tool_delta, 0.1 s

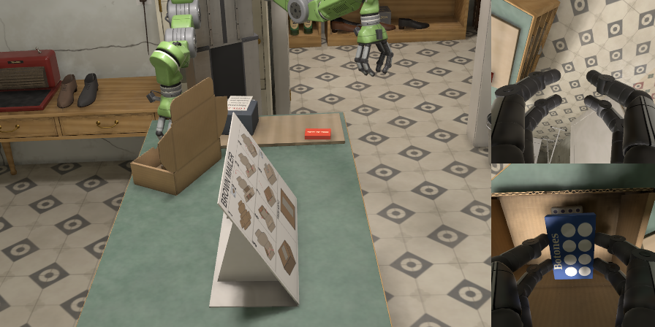R -253 856 1699, 0 100 1, 51 -1 86, 50, tips 18 -35 146, 18 32 146, -18 32 146, -18 -34 147. L 369 799 2007, 9 98 -19, 90 0 43, 30, tips 18 23 146, 18 -23 146, -18 -22 146, -18 23 146. Base. Camera 949, -3 49 87, 100 6 0

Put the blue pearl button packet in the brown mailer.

R498494542502499500485t500507499i500485496m500484496r500519496 L500500500500500500501t500500500i500500500m500500500r500500500 B500500500
